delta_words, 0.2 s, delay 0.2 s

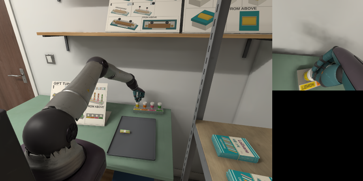R 14 517 992, -3 100 -3, 69 4 73, 0, tips 14 39 124, 21 54 125, 4 55 125, -10 40 66, -21 39 59. Base. Camera 612, 0 40 92, 100 -1 0

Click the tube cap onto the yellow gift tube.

R left 1 down 15 near 3 tipaway 0 open 1t500500500i500502500m500500501r500500500l500500500 B500500500
